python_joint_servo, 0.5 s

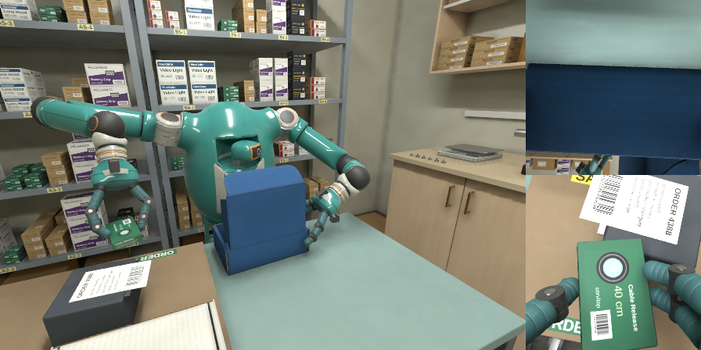R joints 76 101 -64 123 -98 59 -56, 469 -356 135, 51 5 -86, 23 -97 8, 49, tips 0 -34 145, 12 31 146, -12 34 147. L joints 46 45 -31 96 -75 65 33, 468 55 38, 0 -87 -50, 100 -1 0, 126, tips 0 75 145, 12 -75 146, -12 -76 145. Torso joints 479. Base. Camera 1022 -242 392, -89 33 -30, 36 93 -3
right.servo_j([1.327, 1.760, -1.113, 2.154, -1.715, 1.026, -0.979])
right.gripper.move(0.049)
right.move_thumb(0.000, -0.034, 0.145)
right.move_index(0.012, 0.031, 0.146)
right.move_middle(-0.012, 0.034, 0.147)
left.servo_j([0.799, 0.786, -0.540, 1.667, -1.310, 1.127, 0.582])
left.gripper.move(0.126)
left.move_thumb(0.000, 0.075, 0.145)
left.move_index(0.012, -0.075, 0.146)
left.move_middle(-0.012, -0.076, 0.145)
torso.move(0.479)
base.move(0.000, 0.000, 0.000)

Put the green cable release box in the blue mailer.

right.servo_j([1.520, 1.463, -1.170, 2.359, -1.907, 1.352, -0.372])
right.gripper.move(0.034)
right.move_thumb(0.000, -0.029, 0.144)
right.move_index(0.012, 0.029, 0.146)
right.move_middle(-0.012, 0.027, 0.146)
left.servo_j([0.801, 0.788, -0.538, 1.671, -1.310, 1.127, 0.584])
left.gripper.move(0.119)
left.move_thumb(0.000, 0.062, 0.149)
left.move_index(0.012, -0.062, 0.151)
left.move_middle(-0.012, -0.065, 0.149)
